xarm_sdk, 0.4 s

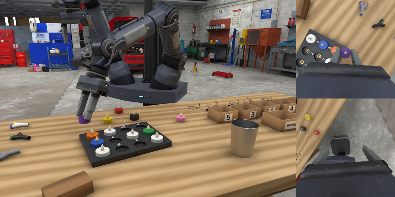R 422 -151 301, 0 0 -100, 0 -100 0, 110. L 702 123 81, 43 -11 -90, -26 -97 0, 36. Camera 1188 585 318, -87 -42 -28, -43 90 0
right.set_servo_cartesian([422.1, -150.8, 301.3, -180.0, 0.2, 0.0])
right.set_gripper_position(850)
left.set_servo_cartesian([701.6, 123.3, 80.7, 180.0, -26.2, -14.8])
left.set_gripper_position(275)

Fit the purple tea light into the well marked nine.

right.set_servo_cartesian([422.1, -150.5, 301.5, -180.0, 0.1, 0.0])
left.set_servo_cartesian([631.9, 201.9, 80.1, 180.0, -25.8, -14.9])
left.set_gripper_position(198)
